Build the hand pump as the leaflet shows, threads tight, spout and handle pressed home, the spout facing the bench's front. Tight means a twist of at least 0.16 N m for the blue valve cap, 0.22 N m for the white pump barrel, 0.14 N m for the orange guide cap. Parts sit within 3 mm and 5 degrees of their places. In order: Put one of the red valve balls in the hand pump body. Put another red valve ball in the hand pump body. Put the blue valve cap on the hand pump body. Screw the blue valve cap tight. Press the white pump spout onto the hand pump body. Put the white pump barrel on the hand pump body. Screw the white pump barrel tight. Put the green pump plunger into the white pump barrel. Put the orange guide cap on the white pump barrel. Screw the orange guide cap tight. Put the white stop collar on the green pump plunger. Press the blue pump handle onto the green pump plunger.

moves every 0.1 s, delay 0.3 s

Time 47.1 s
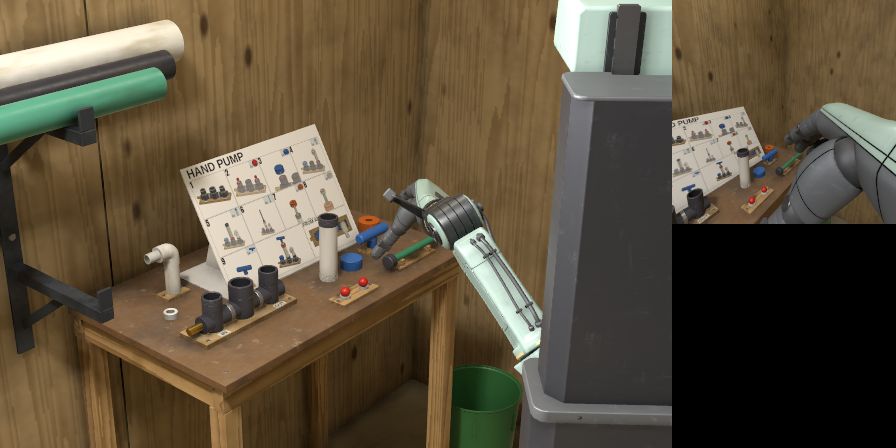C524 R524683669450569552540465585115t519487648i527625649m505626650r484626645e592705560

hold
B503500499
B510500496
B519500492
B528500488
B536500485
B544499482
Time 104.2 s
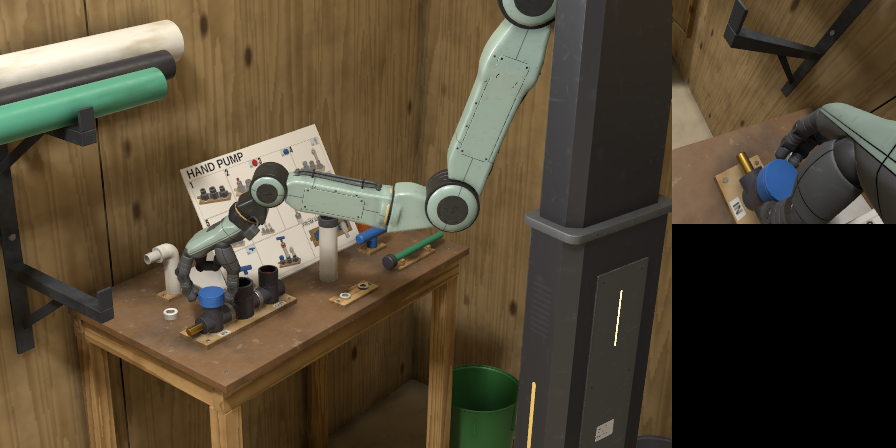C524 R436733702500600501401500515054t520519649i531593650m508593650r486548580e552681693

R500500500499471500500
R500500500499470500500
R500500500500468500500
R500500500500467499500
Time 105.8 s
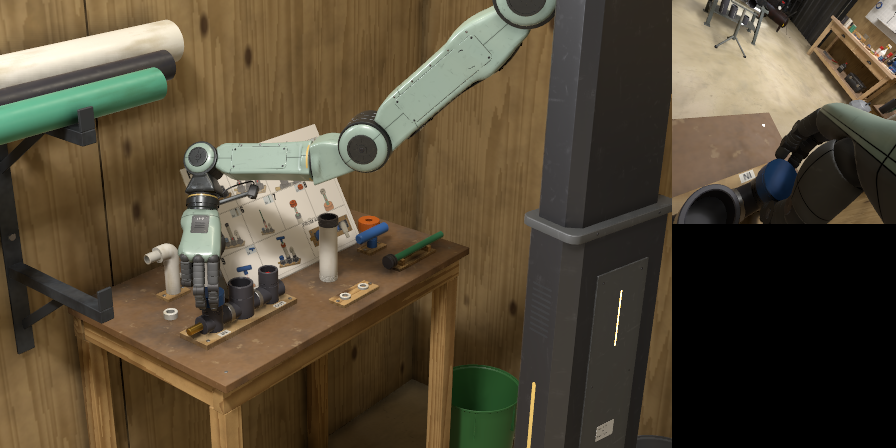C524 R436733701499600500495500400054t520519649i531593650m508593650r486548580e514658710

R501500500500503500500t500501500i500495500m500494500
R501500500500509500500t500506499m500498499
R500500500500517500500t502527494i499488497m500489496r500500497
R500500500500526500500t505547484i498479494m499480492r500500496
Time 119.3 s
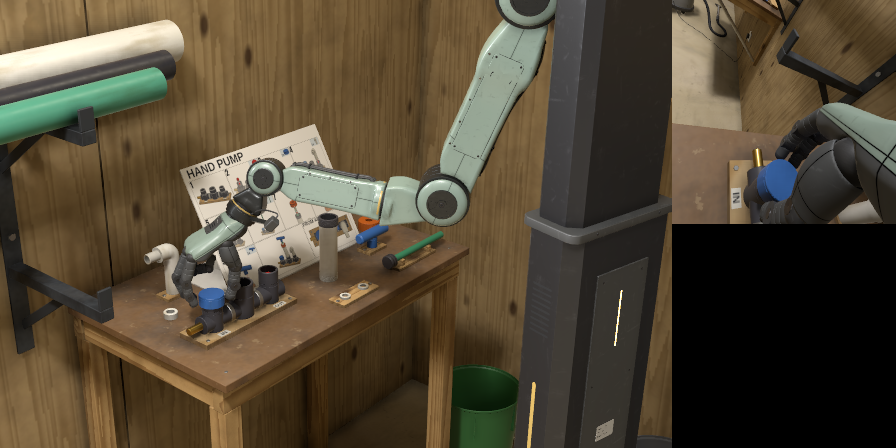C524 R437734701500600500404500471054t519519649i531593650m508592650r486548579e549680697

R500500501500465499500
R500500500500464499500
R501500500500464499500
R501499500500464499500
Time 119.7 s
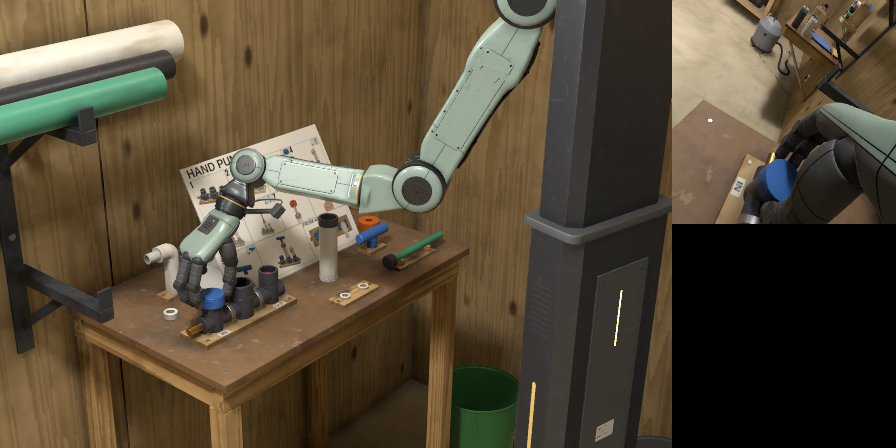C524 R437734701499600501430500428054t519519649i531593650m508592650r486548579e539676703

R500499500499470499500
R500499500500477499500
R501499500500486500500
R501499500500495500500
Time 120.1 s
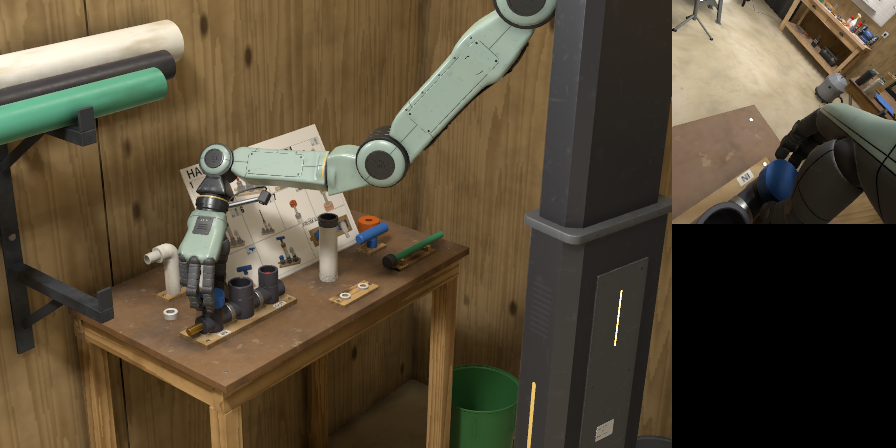C524 R437734701499600500478500402054t519519649i531593650m508592650r486548579e522665708

hold
hold
R499501500t500501500i500498500m500499500
Rt500505500i500495500m500495500
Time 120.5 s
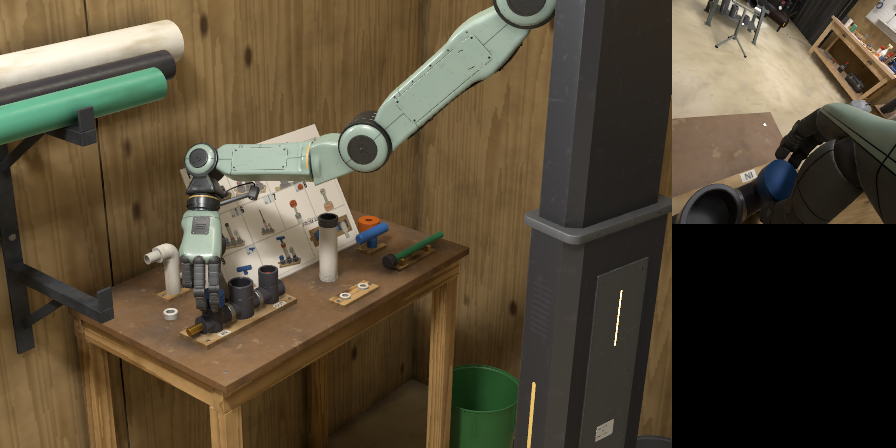C524 R437734701499600500495500400054t519519649i531593650m508592650r486548579e514658710

R500500500500502500500i500495500
R500500500500504500500t500505500i500494500m500495500
R500500500500509500500t500499500i500494500m500495500
R500500500500516500500i500499500m500495500
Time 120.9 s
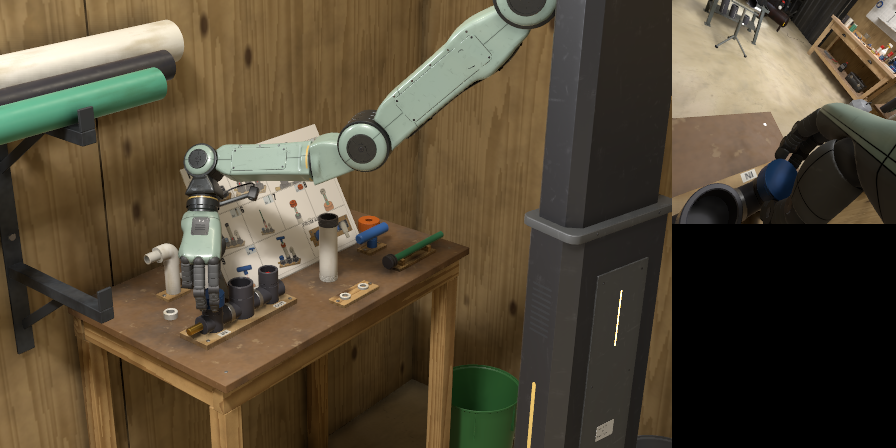C524 R437734701500600500495500400049t520521649i531589650m508589650r486548579e514658710

R500500500500525500500t501507499i499497499m500498499
R500500501500531500500t502518497i499493498m500495498r500501497
R501500501500533500500t502527494i498489497m500491496r500500496
R500500500500534500500t503528494i499488497m500489496
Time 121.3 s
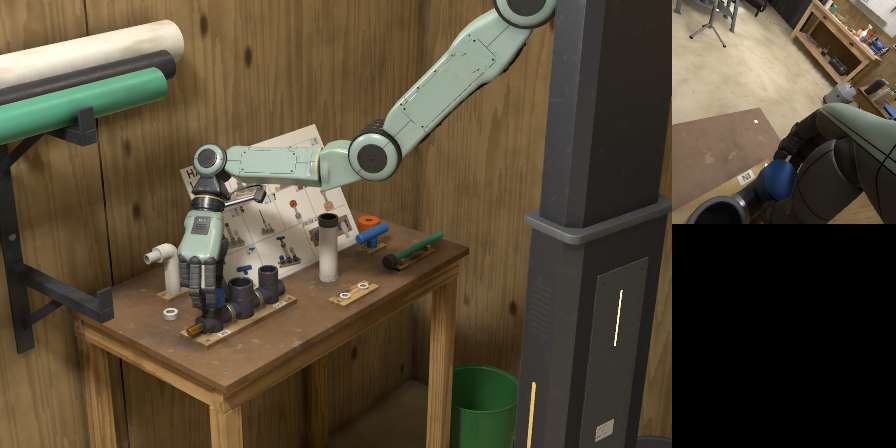C524 R436734701500600500476500403047t519520649i531586650m508585650r486548579e519662709

R500500499500534501500i498486497m500487496r500500497
R500500499501534501500r500500497
R500500499501532500500r500500497
R500500500500531500500m500488496r500501497
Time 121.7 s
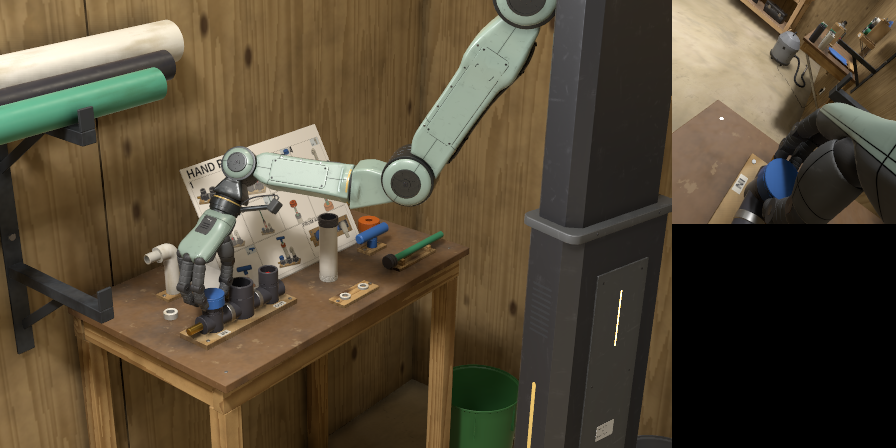C524 R436734701501600499431500428043t519523648i531586650m508586649r486548575e534673705

R500500500500530501500r500501497
R500500500501529501500
R500500499501528500500r500501497
R500500500501528500500
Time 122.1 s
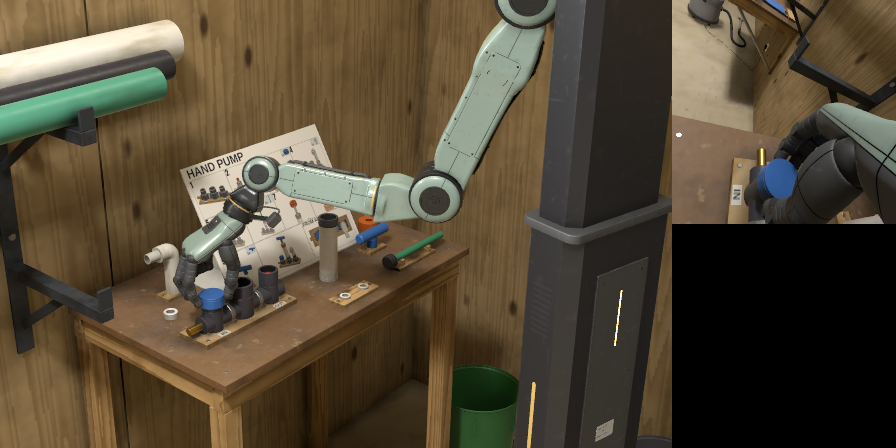C524 R436734702500600499405500470043t519523649i531586650m508586650r486549572e547679699

R500500500501527500500
R500500500501527500500r500501499
R500500500500528500500
R500500500500529500500
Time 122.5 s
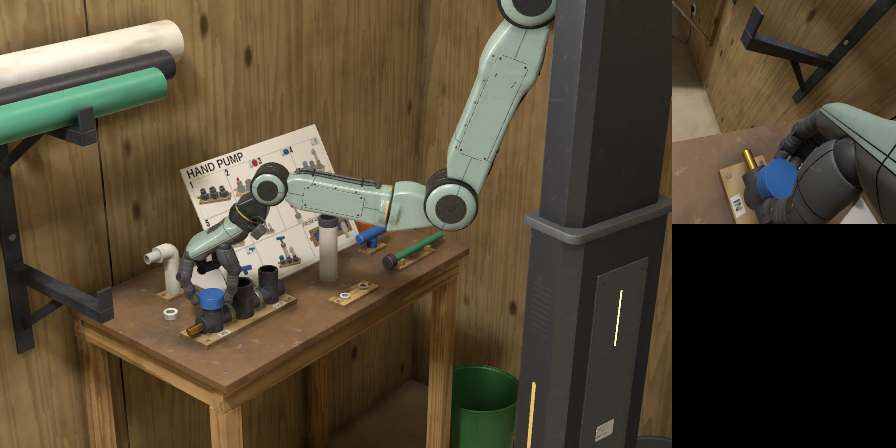C524 R436734702500600500401500513043t519523649i531586650m508586650r486550568e552681695

R500500500501530500500
R500499500501529500500
R500499500500524500500
R500499501500520499500t508527494m499487496
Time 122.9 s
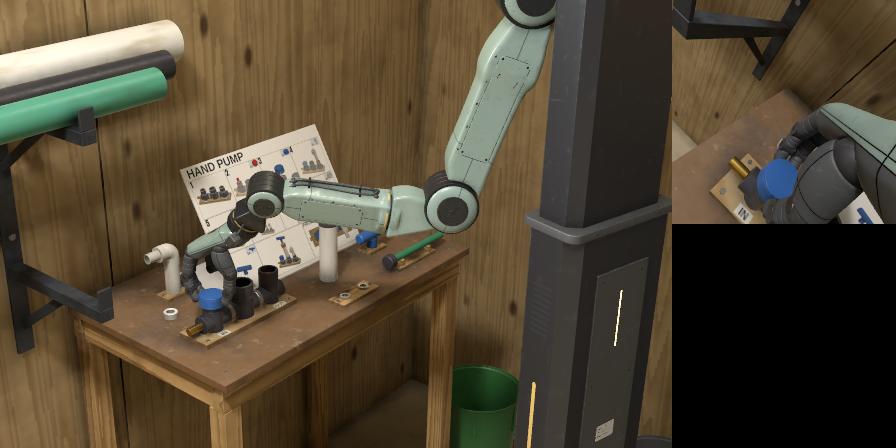C524 R436735702500600499416500554043t518524649i531586650m508586650r486551568e551681691

R500499501500519499500
R500500501501519500500
R501500501501519500500t513527494
R500499500500519500500t515527494
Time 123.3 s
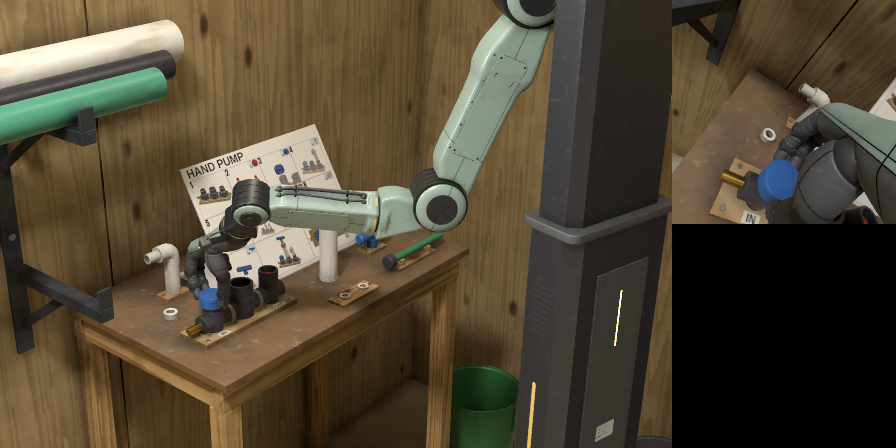C524 R436735701500600500439500579043t514524648i532585650m509586650r486551568e545679688

R499500500500519499500
R499499499500517499500t518527494
Rt520527494i497487497
Rt521527494i497486497m499491497
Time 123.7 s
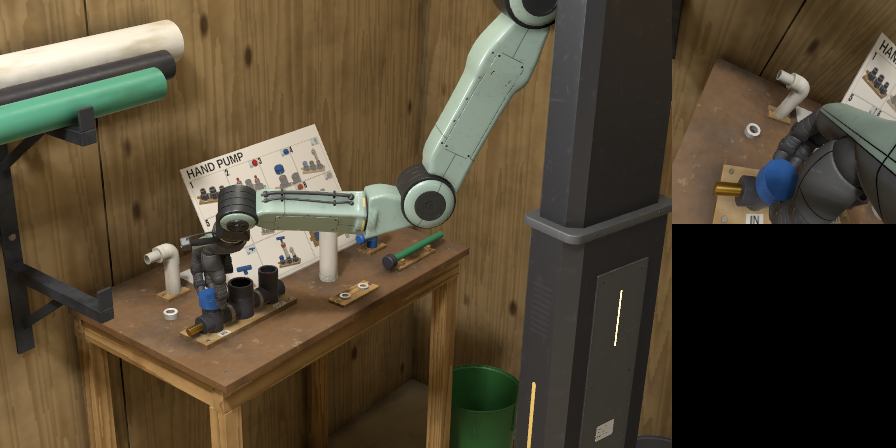C524 R437735702499600500463499593041t510524648i532585650m508585649r486551568e539676686

hold
hold
R496500499499502501500t513516498i498491498m500495499
R498500500t502503500i500498500m500499500
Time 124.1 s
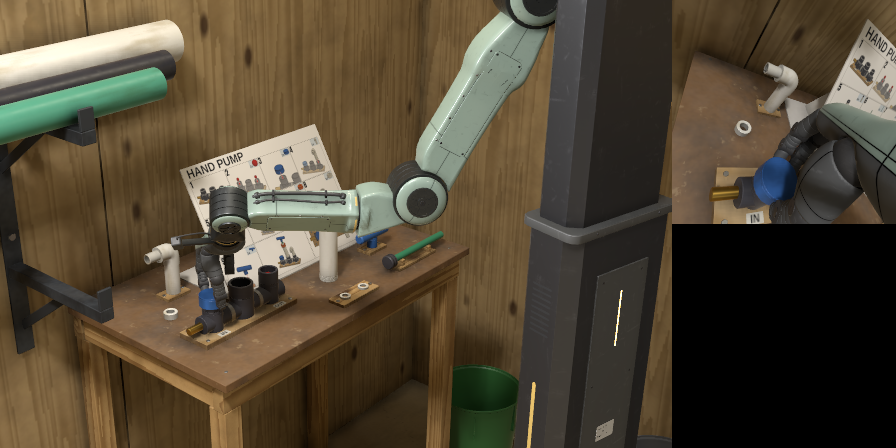C524 R438735702500600501473499596040t512525648i532586650m507582649r486551568e535674685

R499500500t500499500i500501500m500501500
hold
R499499500t501499500i500501500m500502500
R500496500i500501500
R500491500t501497500i500504500m501505500
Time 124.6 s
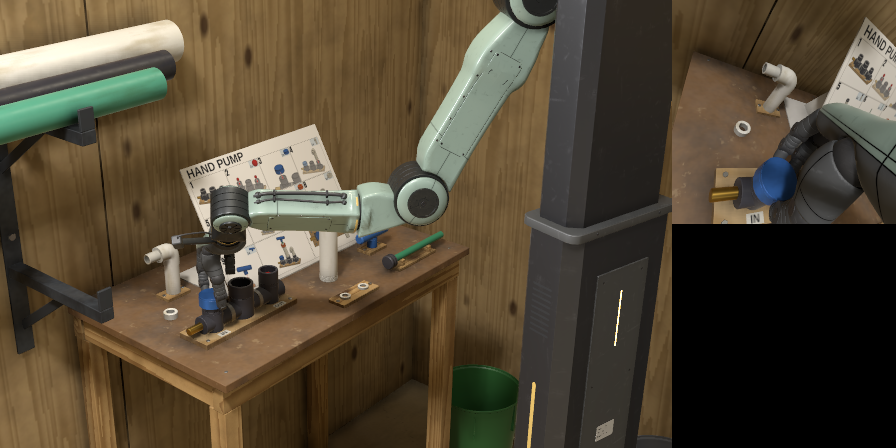C524 R438735702499600500474499597042t510524648i532587650m507583649r486551568e536675685

R500486500t505495500i500505499m501507500r500498505
R500481500t507496501i499504500m501507501r500499506
R501480500t507499501r500499506
R500485500r500499507
